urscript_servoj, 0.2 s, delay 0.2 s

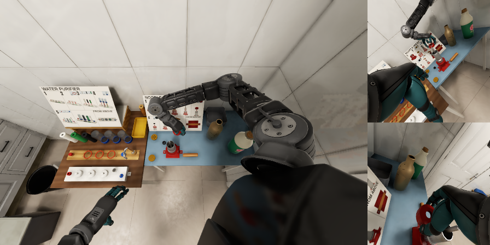R joints 47 53 -69 97 88 -106 -136, 376 -295 226, 0 0 -100, -100 3 0, 51, tips 15 14 124, 24 79 125, 6 80 125, -10 42 57. L joints 19 54 -35 126 72 -67 -29, 385 147 312, 0 0 -100, -24 97 0, 96, tips 15 12 123, 21 -106 124, 4 -106 125, -13 -107 122. Torso joints 614. Base. Head -60 63. Camera 191 -55 918, 23 -39 -89, -87 -50 0
servoj([0.8132, 0.9215, -1.2016, 1.6843, 1.5440, -1.8424, -2.3729]) # right
rq_move(120) # right
set_thumb([0.015, 0.014, 0.124]) # right
set_index([0.024, 0.079, 0.125]) # right
set_middle([0.006, 0.080, 0.125]) # right
set_ring([-0.010, 0.042, 0.057]) # right
servoj([0.3230, 0.9435, -0.6134, 2.1997, 1.2585, -1.1745, -0.4980]) # left
rq_move(0) # left
set_thumb([0.015, 0.012, 0.123]) # left
set_index([0.021, -0.106, 0.124]) # left
set_middle([0.004, -0.106, 0.125]) # left
set_ring([-0.013, -0.107, 0.122]) # left
set_torso([0.614])
set_base([0.000, 0.000, 0.0000])
set_head([-1.0469, 1.1010])

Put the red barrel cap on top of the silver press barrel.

servoj([1.2220, 0.7566, -1.5878, 1.8683, 1.6143, -1.9522, -2.5264]) # right
rq_move(159) # right
set_thumb([0.016, 0.036, 0.120]) # right
set_index([0.023, 0.069, 0.124]) # right
set_middle([0.006, 0.069, 0.123]) # right
set_ring([-0.010, 0.043, 0.056]) # right
servoj([0.3242, 0.9432, -0.6134, 2.2014, 1.2584, -1.1759, -0.4959]) # left
set_head([-1.0453, 1.1006])
